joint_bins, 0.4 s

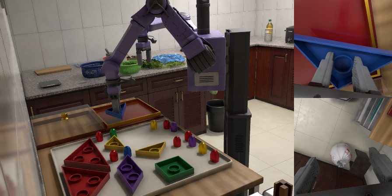R joints 150 61 46 124 85 104 -140, 400 -245 200, 0 0 -100, 36 93 0, 94. L joints 149 -12 -2 112 30 -45 9, 465 222 65, -1 1 -100, -14 99 1, 37. Torso joints 726. Base. Camera 94 1388 502, 18 -93 -31, -98 -16 -8

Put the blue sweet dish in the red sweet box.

128 128 128 128 128 128 128 255 91 130 152 57 98 95 157 78 128 128 128 128
